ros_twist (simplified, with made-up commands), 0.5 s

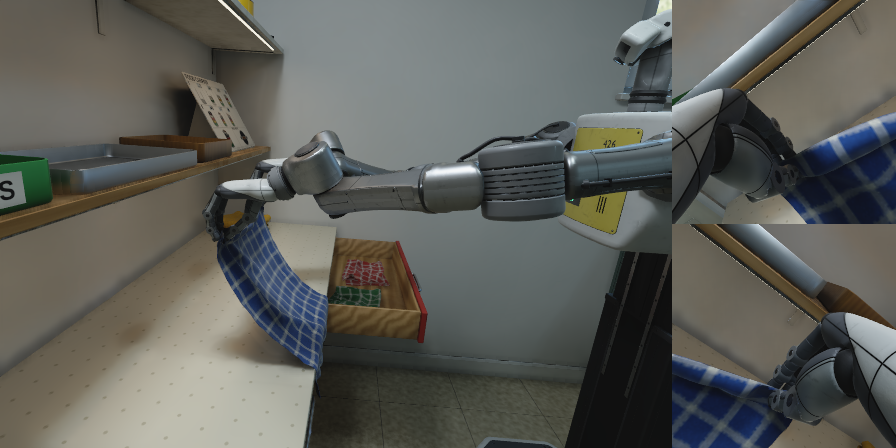R 924 -114 1098, 38 1 -92, 92 0 38, 0, tips 17 41 134, 25 55 136, 7 55 136, -12 51 132. L 923 170 1087, 38 0 -92, -92 0 -38, 0, tips 18 -44 133, 24 -59 135, 6 -60 134, -11 -56 131. Base. Camera 684 870 1313, 2 -96 -26, -100 -4 7

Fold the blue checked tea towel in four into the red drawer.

right_twist: {linear: {x: 0.020, y: 0.000, z: -0.032}, angular: {x: -0.01, y: 0.03, z: 0.00}}
right_gripper: {position: 0.000}
right_thumb: {thumb_x: 0.000, thumb_y: 0.000, thumb_z: 0.000}
right_index: {index_x: 0.000, index_y: 0.000, index_z: 0.000}
right_middle: {middle_x: 0.000, middle_y: 0.000, middle_z: 0.000}
right_ring: {ring_x: 0.000, ring_y: 0.000, ring_z: 0.000}
left_twist: {linear: {x: 0.020, y: 0.002, z: -0.031}, angular: {x: 0.01, y: 0.02, z: 0.01}}
left_gripper: {position: 0.000}
left_thumb: {thumb_x: 0.000, thumb_y: 0.000, thumb_z: 0.000}
left_index: {index_x: 0.000, index_y: 0.000, index_z: 0.000}
left_middle: {middle_x: 0.000, middle_y: 0.000, middle_z: 0.000}
left_ring: {ring_x: 0.000, ring_y: 0.000, ring_z: 0.000}
cmd_vel: {linear: {x: 0.000, y: 0.000}, angular: {z: 0.000}}
